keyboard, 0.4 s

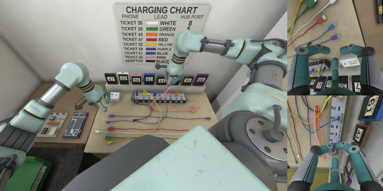R 145 441 457, -9 100 3, 43 1 90, 0, tips 0 -7 146, 7 5 147, -7 4 147. L -211 507 344, 23 97 0, -97 23 2, 28, tips 0 22 133, 19 -11 132, -19 -11 132. Base. Head -33 50. Camera 600, 0 77 64, 100 0 0

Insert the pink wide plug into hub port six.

R> d18 f47 w4 k2 e9 l3 z2 L> a1 f5 s7 j10
